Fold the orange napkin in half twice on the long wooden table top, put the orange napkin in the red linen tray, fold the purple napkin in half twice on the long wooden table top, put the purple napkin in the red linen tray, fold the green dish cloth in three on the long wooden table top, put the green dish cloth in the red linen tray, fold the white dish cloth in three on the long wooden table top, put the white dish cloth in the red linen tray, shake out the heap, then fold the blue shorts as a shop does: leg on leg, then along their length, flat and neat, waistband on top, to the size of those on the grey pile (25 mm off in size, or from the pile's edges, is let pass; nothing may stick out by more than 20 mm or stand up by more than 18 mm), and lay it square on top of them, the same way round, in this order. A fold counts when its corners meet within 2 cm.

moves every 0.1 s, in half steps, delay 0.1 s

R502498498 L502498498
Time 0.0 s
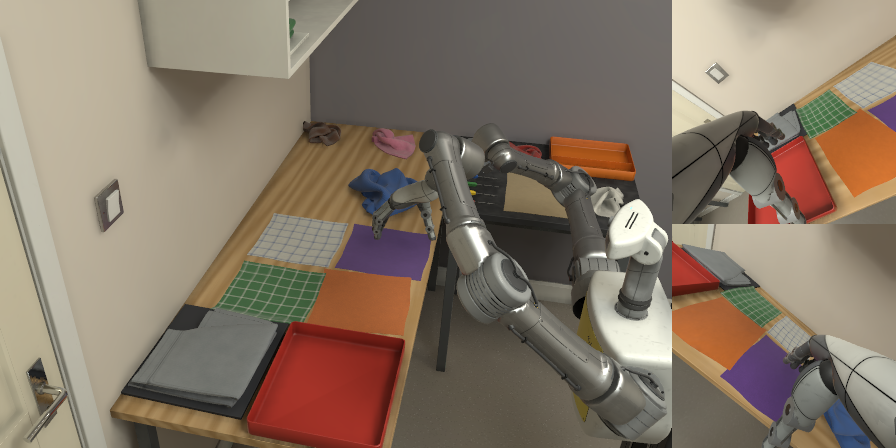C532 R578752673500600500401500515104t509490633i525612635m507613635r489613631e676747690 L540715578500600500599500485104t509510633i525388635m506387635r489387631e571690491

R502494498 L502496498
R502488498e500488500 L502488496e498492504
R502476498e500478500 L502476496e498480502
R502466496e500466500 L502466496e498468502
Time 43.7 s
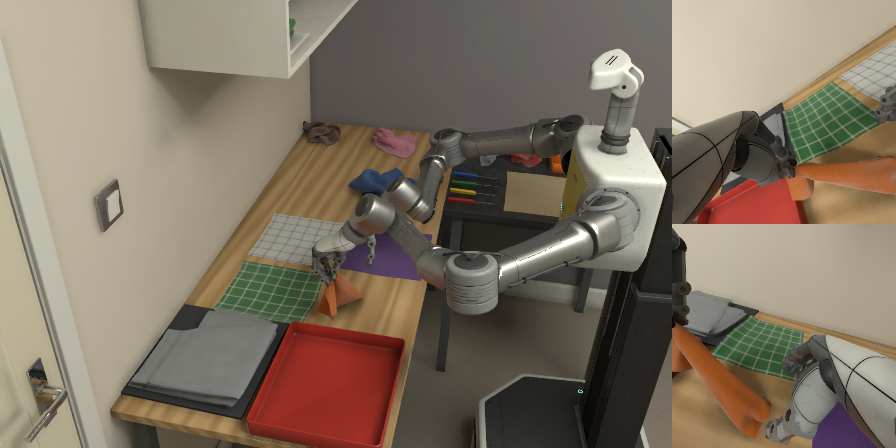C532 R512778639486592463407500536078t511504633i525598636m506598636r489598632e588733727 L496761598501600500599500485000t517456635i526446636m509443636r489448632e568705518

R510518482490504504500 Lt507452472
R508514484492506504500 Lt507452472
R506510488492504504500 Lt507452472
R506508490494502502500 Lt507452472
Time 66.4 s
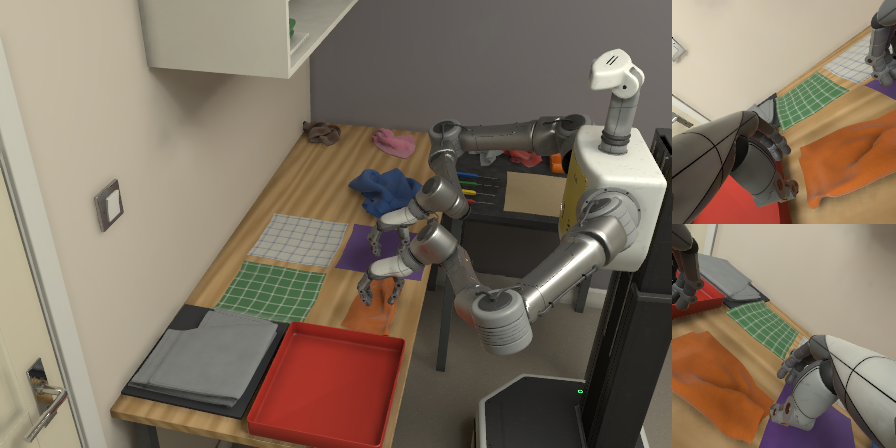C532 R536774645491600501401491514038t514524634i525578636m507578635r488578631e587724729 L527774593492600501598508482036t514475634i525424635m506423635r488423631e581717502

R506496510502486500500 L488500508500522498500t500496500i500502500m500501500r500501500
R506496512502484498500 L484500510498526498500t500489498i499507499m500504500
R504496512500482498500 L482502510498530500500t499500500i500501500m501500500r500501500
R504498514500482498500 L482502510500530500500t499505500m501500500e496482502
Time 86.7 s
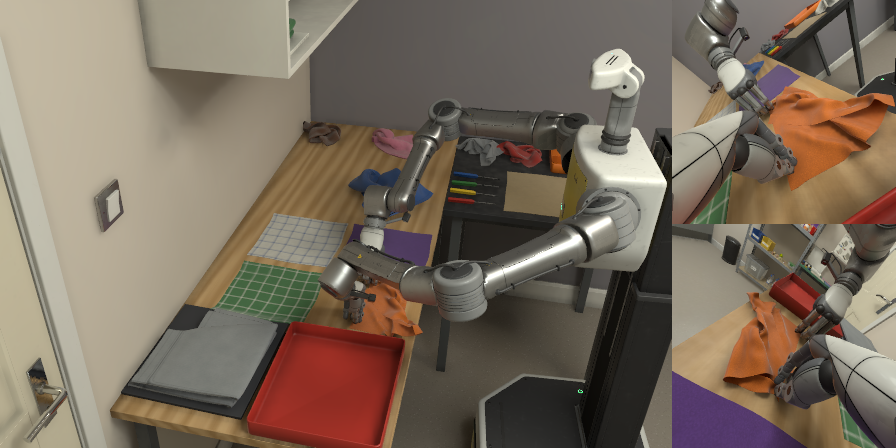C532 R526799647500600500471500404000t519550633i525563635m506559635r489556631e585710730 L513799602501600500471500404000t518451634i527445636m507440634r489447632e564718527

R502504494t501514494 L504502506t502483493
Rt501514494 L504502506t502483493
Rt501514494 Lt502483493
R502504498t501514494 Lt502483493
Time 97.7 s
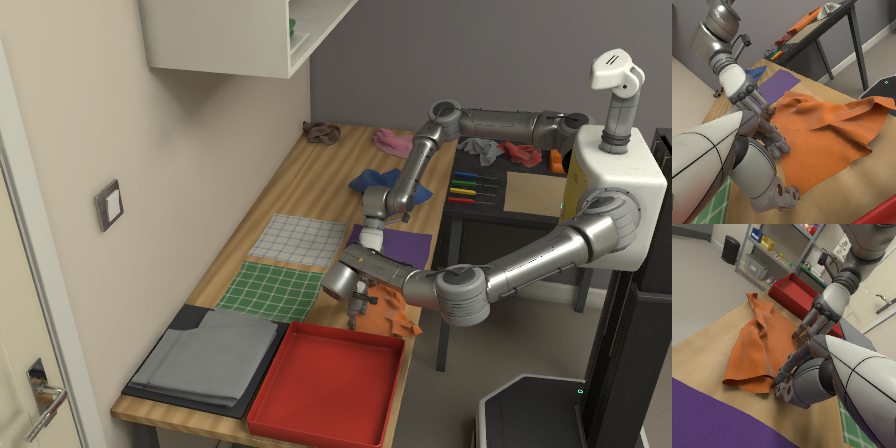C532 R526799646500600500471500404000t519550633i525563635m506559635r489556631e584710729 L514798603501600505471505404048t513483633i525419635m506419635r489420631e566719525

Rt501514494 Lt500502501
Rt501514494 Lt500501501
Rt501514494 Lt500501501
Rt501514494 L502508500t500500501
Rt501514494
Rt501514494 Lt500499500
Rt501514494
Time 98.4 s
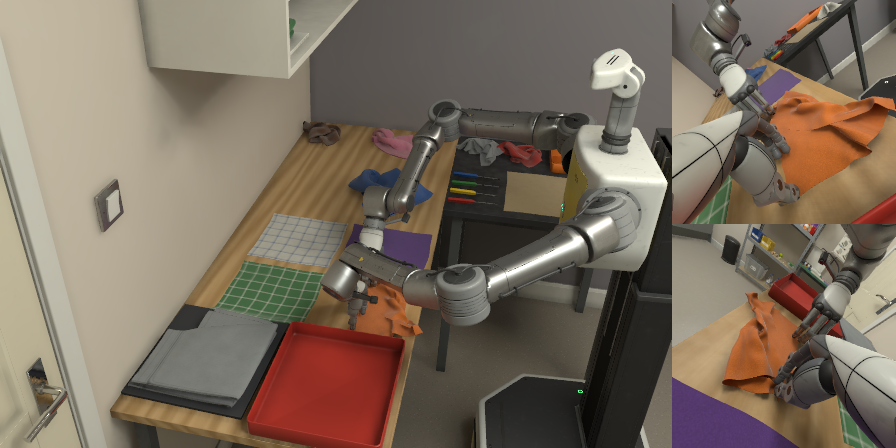C532 R526799646500600500471500404000t519550633i525563635m506559635r489556631e584710729 L514798602501600504472504404047t513482634i525419635m506419635r489420631e565719525

Rt501514494 L502508502t500498499
Rt501514494
Rt501514494 L502508504t501497499
Rt501514494 Lt501496500
Rt501514494 Lt501495500
Rt501514494 L504508504t501494500
Rt501514494
Rt501514494 L504508504t501493500
Rt501514494 Lt501492500
Rt501514494
Rt501514494 Lt501491499
Rt501514494 L504508504
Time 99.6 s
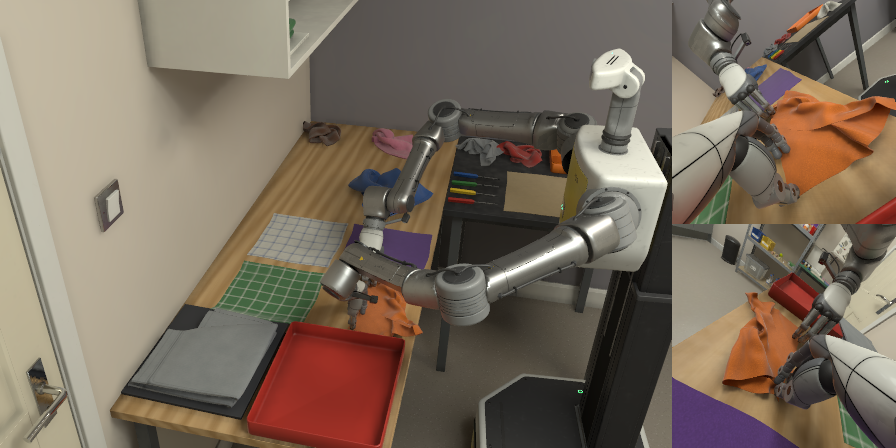C532 R526799646500600500471500404000t519550633i525563635m506559635r489556631e584710729 L514798603501600504472504404046t513481635i525419635m506419635r489420631e565719525

Rt501514494 Lt502491499
Rt501514494
Rt501514494
Rt501514494 L504508502500500498500
Rt501514494 L504508504498500500500
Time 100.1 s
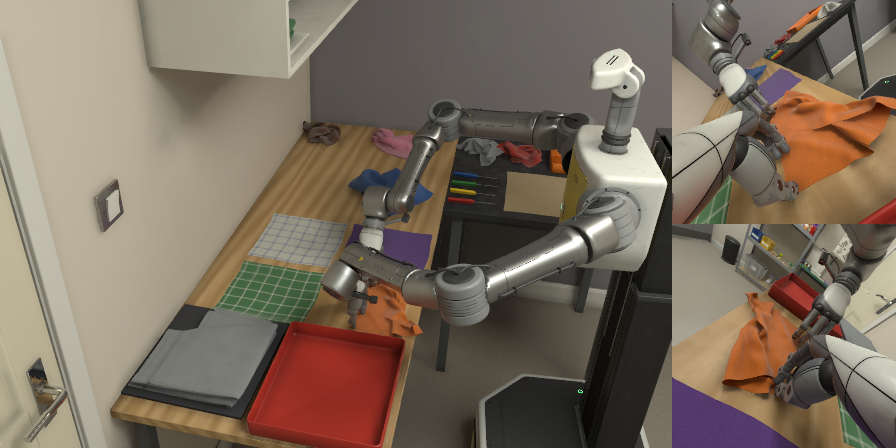C532 R526799646500600500471500404000t519550633i525563635m506559635r489556631e584710729 L513798603501600504472504404042t514477634i525419635m506419635r489420631e565719526

Rt501514494 L506510504496500500500
Rt501514494 Lt501496500
Rt501514494 L504510502500502500500
Rt501514494 L504508502
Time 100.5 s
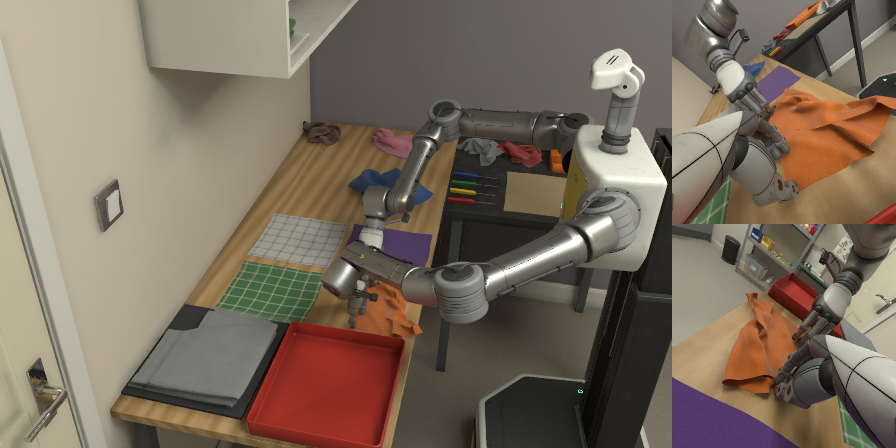C532 R526799646500600500471500404000t519550633i525563635m506559635r489556631e584710729 L513799603500600501471501404041t514477634i525419635m506419635r489420631e565718526

Rt501514494 Lt501497500
Rt501514494
Rt501514494 Li500502500m500502500r500502500
Rt501514494 Lt501495500i500505500m500505500r500505500
Rt501514494 Lr500505500
Rt501514494 Li500505500m500505500r500505500
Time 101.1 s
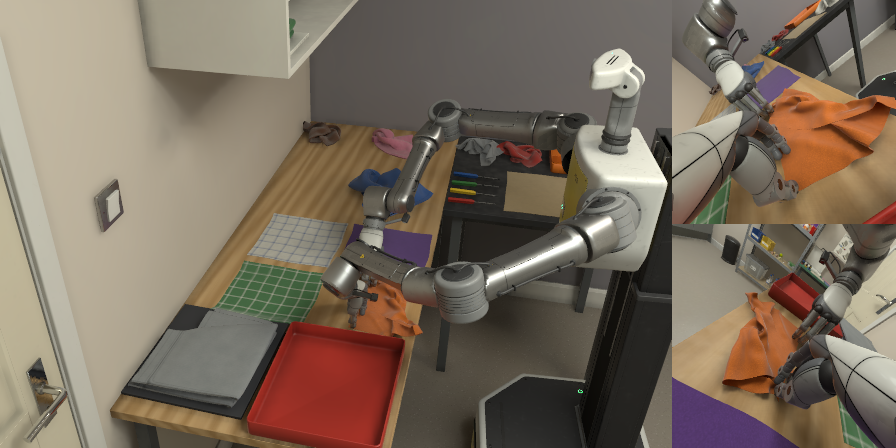C532 R526799646500600500471500404000t519550633i525563635m506559635r489556631e584710729 L513799603500600501471501404037t514477634i525423635m506424635r489424631e565718526

Rt501514494 Li500505500m500505500r500505500
Rt501514494 Lt501495500i500505500m500505500r500505500
Rt501514494 Li500505500m500505500r500505500
Rt501514494 Lt501494500i500505500m500505500r500505500
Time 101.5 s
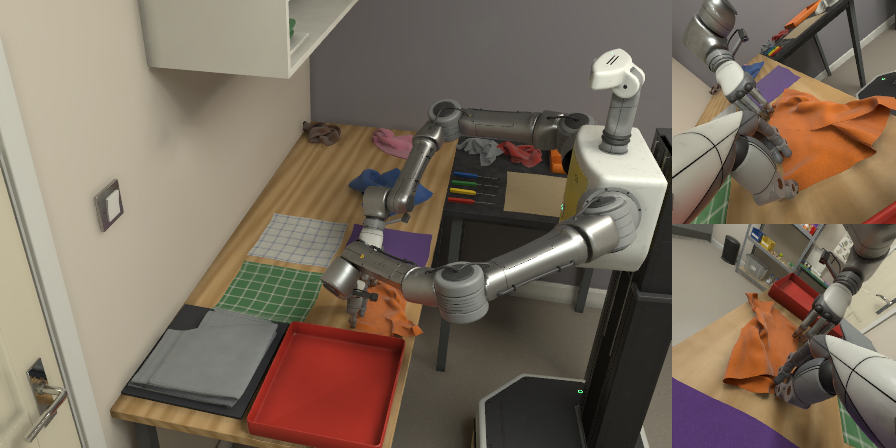C532 R526799646500600500471500404000t519550633i525563635m506559635r489556631e584710729 L513798603500600501471501404031t514476635i525429635m506429635r489430632e565718526

Rt501514494 Lt501493500i500505500m500505500r500505500
Rt501514494 L504510502502500498500t501492500i500505500m500505500r500506500
Rt501514494 Lt501491499i500505500m500505500r500506500
Rt501514494 L506510504t502490499i500505500m500505500r500506500
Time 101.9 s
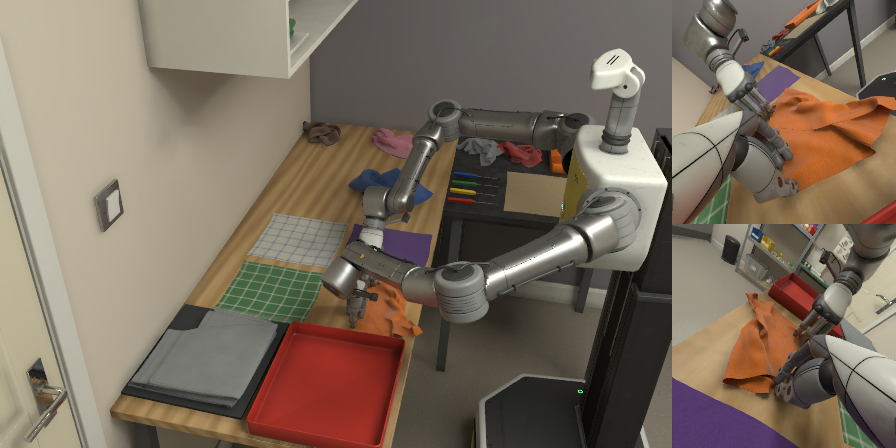C532 R526799646500600500471500404000t519550633i525563635m506559635r489556631e584710729 L513798603500600501472501404024t514475635i525435636m506436635r489437632e565718526

Rt501514494 Lt502489499i500506500m500505500r500506500
Rt501514494 Li500506500m500505500r500506500
Rt501514494 Lt502491499i500506500m500505500r500506500
Rt501514494 Lt502490499i500506500m500505500r500506500
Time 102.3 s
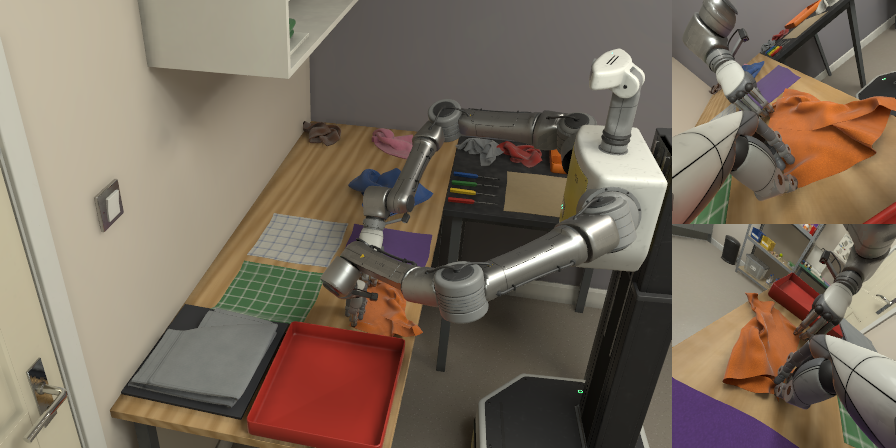C532 R526799646500600500471500404000t519550633i525563635m506559635r489556631e584710729 L513798603500600501472501404012t515471635i525442636m506442635r489444632e565718526

Rt501514494 Li500506499m500505500
Rt501514494 Lt502490499i500506499m500505500
Rt501514494 Lt502491499m500504500
Rt501514494 Lt502491499
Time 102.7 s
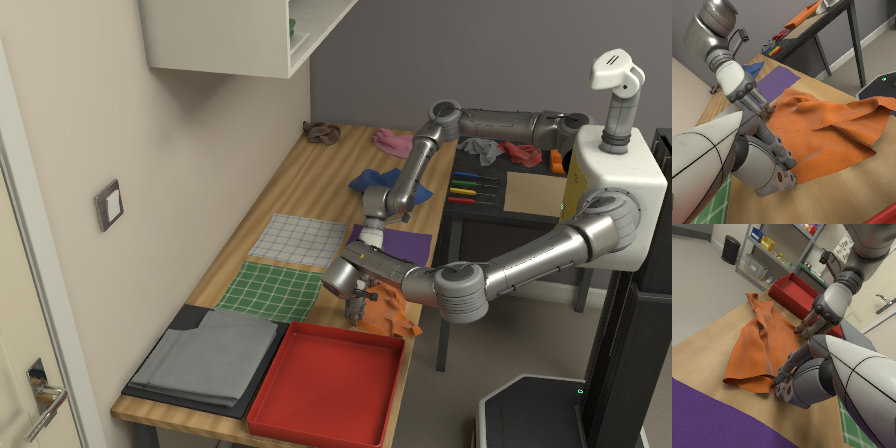C532 R526799646500600500471500404000t519550633i525563635m506559635r489556631e584710729 L513798603500600501472501404000t516465635i525449635m506448636r489448632e565718526

Rt501514494 Lt502491499
Rt501514494 Lt502491499
Rt501514494 Lt502490499
Rt501514494 Lt502489499
Rt501514494 Lt502488498
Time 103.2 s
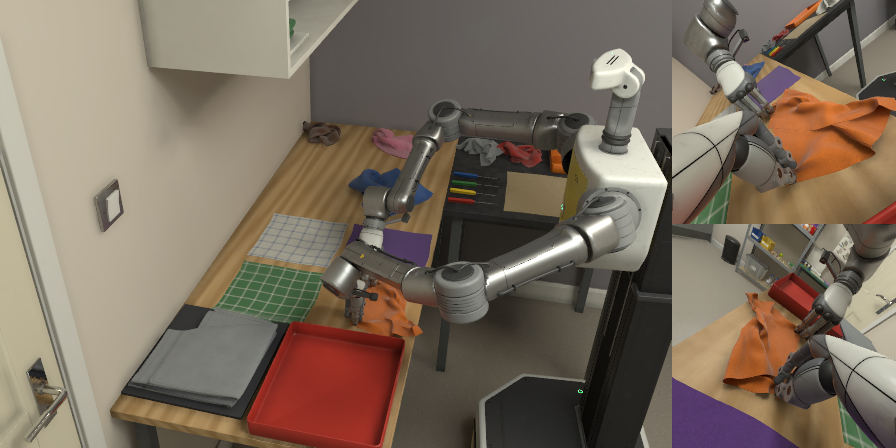C532 R526799646500600500471500404000t519550633i525563635m506559635r489556631e584710729 L513798603500600501472501404000t516463636i525450634m506449636r489448632e565718526

Rt501514494 Lt502487498
Rt501514494 Lt503481494i498506498m500504498
Rt501514494 Lt504470489i496511495m500507496
Rt501514494 Lt505463484i495516493m499509495
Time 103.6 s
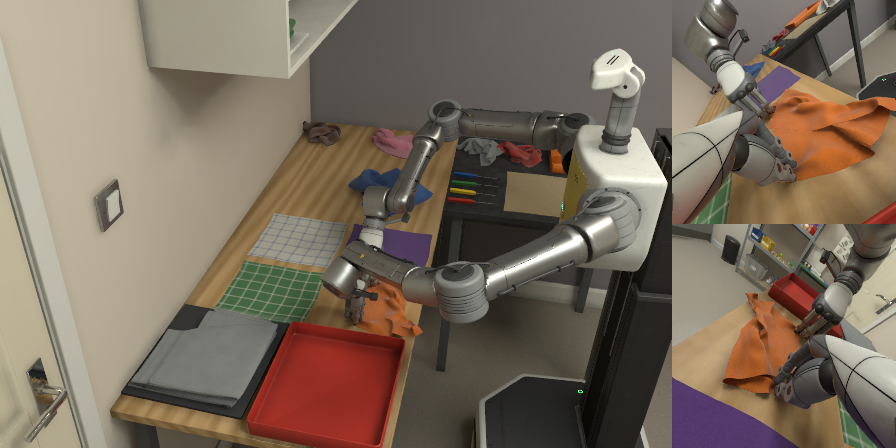C532 R526799646500600500471500404000t519550633i525563635m506559635r489556631e584710729 L513798603500600501472501404000t517460636i525448635m506449636r489448632e565718526

Rt501514494 Lt505464484
Rt501514494 Lt505465484
Rt501514494 Lt504466485
Rt501514494 Lt504466485
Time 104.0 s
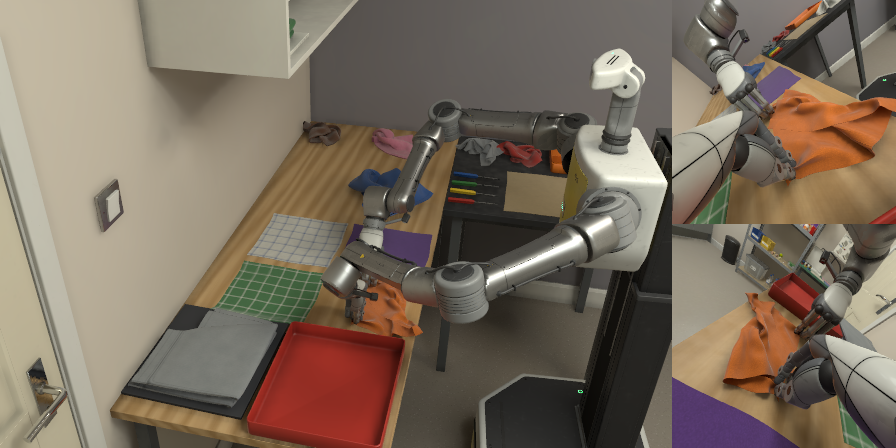C532 R526799646500600500471500404000t519550633i525563635m506559635r489556631e584710729 L514798603501600501472502404000t517458636i525447635m505450635r489448632e565718526

Rt501514494 Lt504466485
Rt501514494 Lt504466485
Rt501514494 Lt504466485
Rt501514494 Lt504466485
Rt501514494 Lt504466485
Rt501514494 Lt504466485
Rt501514494 Lt504466485
Rt501514494 Lt504466485
Rt501514494 Lt504466485
Rt501514494 Lt504466485
Rt501514494 Lt504466485
Rt501514494 Lt504466485
Rt501514494 Lt504466485
Rt501514494 Lt504466485
R504502500t501514494 L502510500t504466485
R502496500t501514494 L502504500500500500500t504466485
R500488498500498500500t501514494 L502496498t504467485e498490502
R498478498500496500500t501514494 L502482498500498500500t504467485e498486500
R500468498500496500500t501514494 L502468498498496500500t504467485
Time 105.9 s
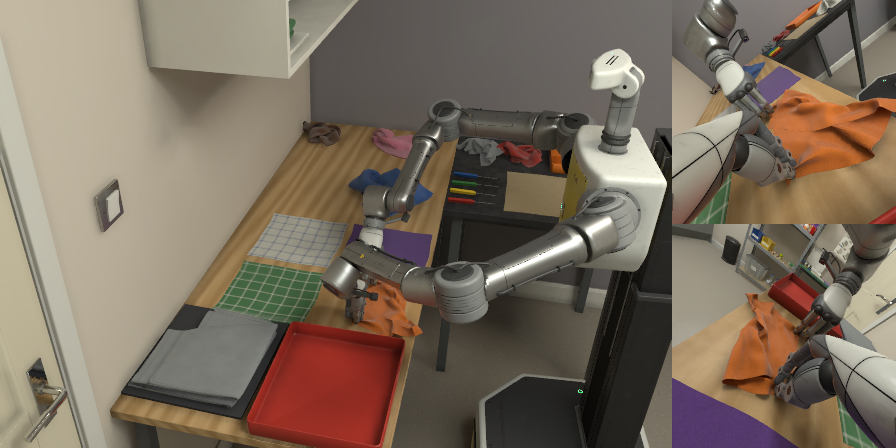C532 R525797645500600500472500404000t519550633i525563635m506558635r489556631e584709729 L514798603501600501472501404000t517458636i525447635m505450635r489448632e565716526

R498460498500496500500t501514494 L502460496498494502500t504467485
R496458498500494500500t501514494 L502458496t504467485
R494458498500494500500t501514494 L500458496500496500500t504467485
R494460498500496500500t501514494 L498460496500494498500t504467485
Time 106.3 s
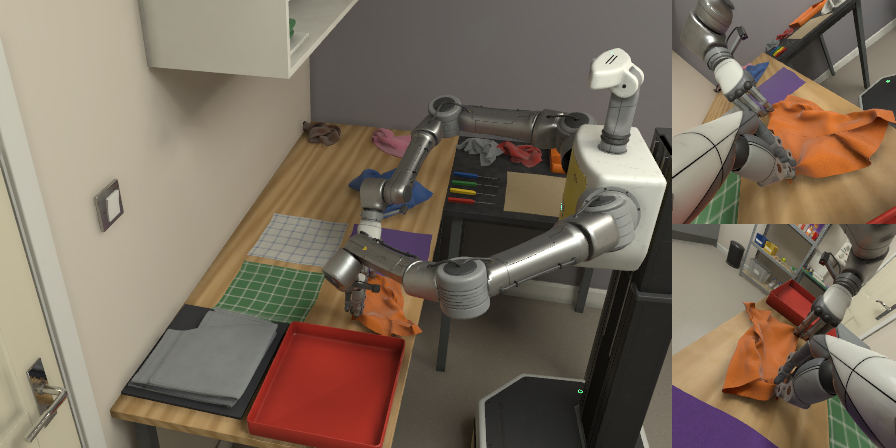C532 R524789645500600500475500403000t519550633i525563635m506558635r489556631e584706729 L513790602500600500475500403000t517458636i525447635m505450635r489448632e566712523

R492462500500496500500t501514494 L500460496500494500500t504467485
R492462500500494500500t501514494 L502460496500494500500t504467485e498476498
R492464500t501514494e494486490 L500460496500496500500t504467485
R492466500500496500500t501514494 L500466496500496500500t504467485
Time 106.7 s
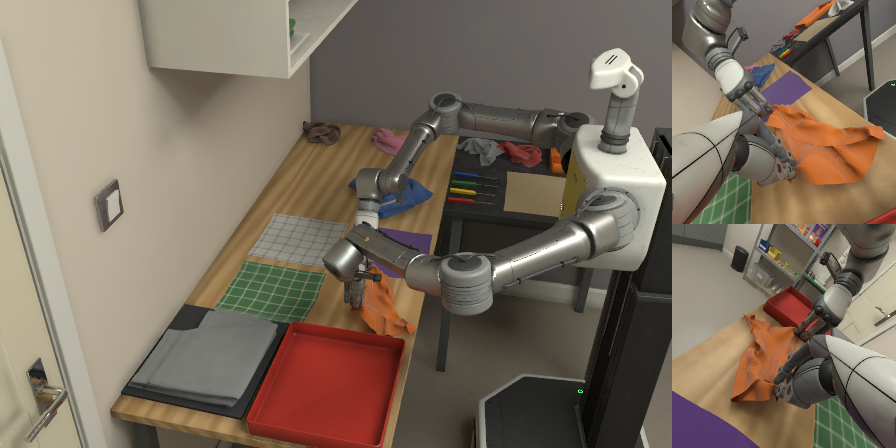C532 R522782645500600500479500402000t519550633i526563635m506558635r489556631e584702729 L513782601500600500479500402000t517458636i525447635m505450635r489448632e566706520

R494474500t501514494 L500472496500496500500t504467485
R498482498500498500500t501514494 L502482498t504467485
R500490500t501514494 L502490502t504467485
Rt501514494 L502496502t504467485
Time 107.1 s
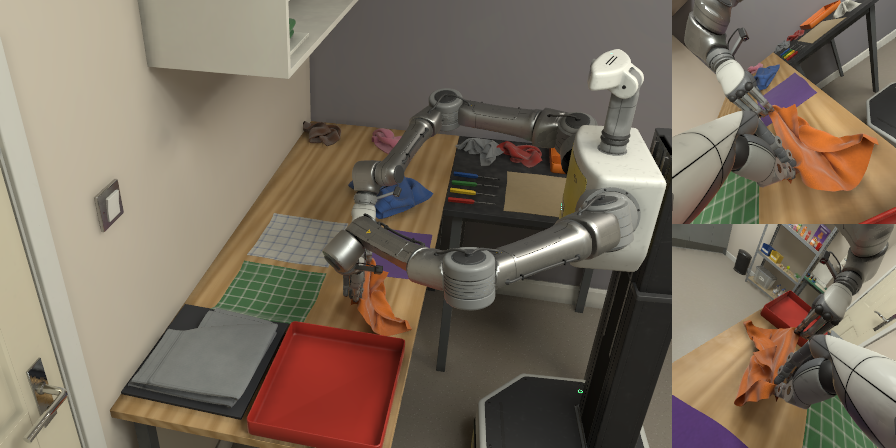C532 R521777644500600500481500402000t519550633i526563635m506558635r489556631e584701728 L513777600501600500481500402000t517458636i525447635m505450635r489448632e567704519

Rt501514494 Lt504467485
Rt501514494 Lt504467485
Rt501514494 Lt504467485
Rt501514494 Lt504467485
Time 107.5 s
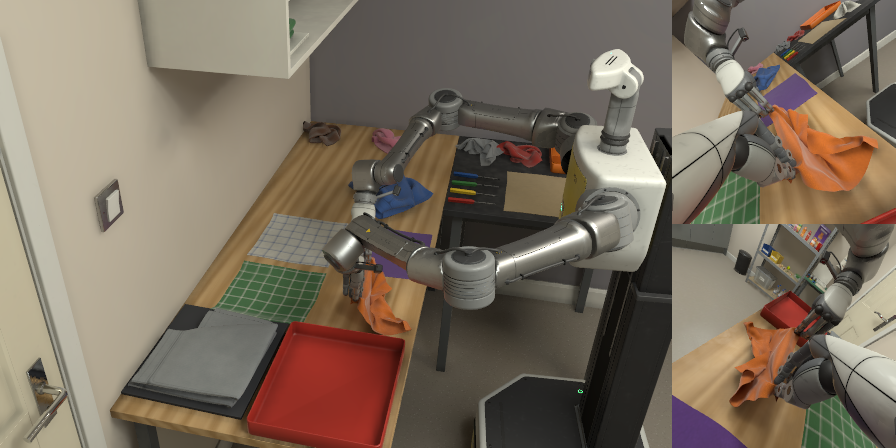C532 R521777644500600500481500402000t519550633i526563635m506558635r489556631e584701728 L512777600501600500481500402000t517458636i525447635m505450635r489448632e567704519

Rt501514494 Lt504467485
Rt501514494 Lt504467485
Rt501514494 Lt504467485
Rt501514494 Lt504467485
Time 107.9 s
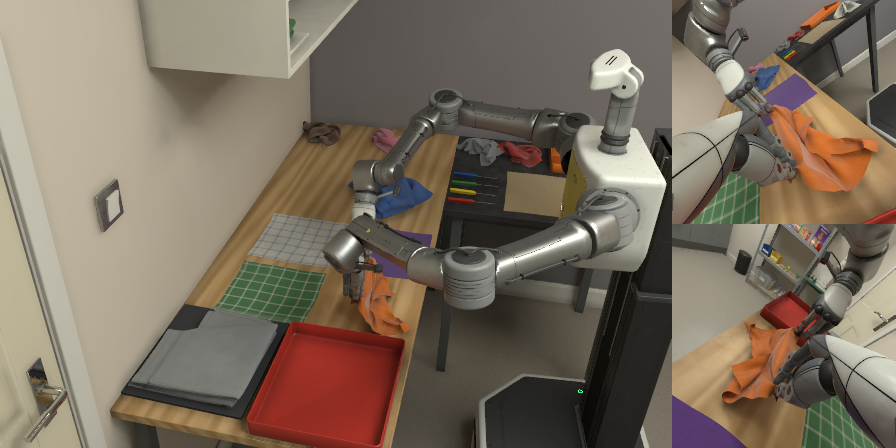C532 R521777644500600500481500402000t519550633i526563635m506558635r489556631e584701728 L512777600501600500481500402000t517458636i525447635m505450635r489448632e567704519

R502496500t501514494 L502496500t504467485
R498486500t501514494 L500486500t504467485
R494472500500498500500t501514494 L496472498500498500500t504467485
R490458500t501514494 L492458496t504467485
R486448500500498500500t501514494 L488446496500498500500t504467485
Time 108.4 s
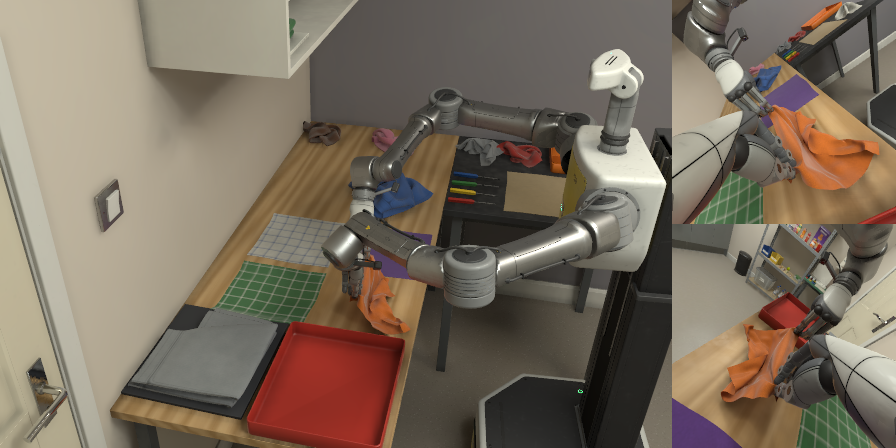C532 R519772644500600500482500402000t519550633i526563635m506558635r489556631e583699728 L511772600501600500482500402000t517458636i525447635m505450635r489448632e567702519

R484438500500498500500t501514494e492478484 L484434498t504467485
R482432500500496500500t501514494e494472482 L484432498498496500500t504467485
R482428500t501514494 L484428496t504467485
R484428502500498500500t501514494 L486428498500498500500t504467485e492470516
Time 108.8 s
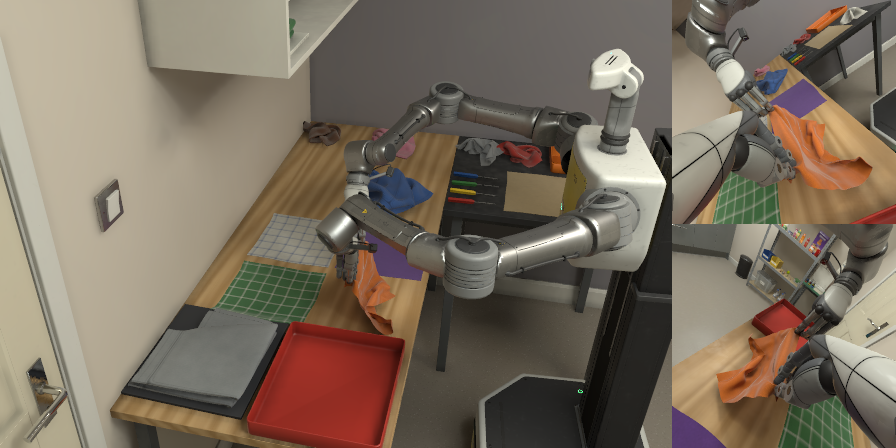C532 R515758644500600499484499401000t519550633i526563635m506558635r489556631e582693725 L507758599501600500484500401000t517458636i525447635m505450635r489448632e567696520

R484428502t501514494 L486428500t504467485e496466516
R486430504t501514494 L486430500500498500500t504467485
R488430504t501514494 L486430500t504467485
R486428504t501514494 L486430502t504467485
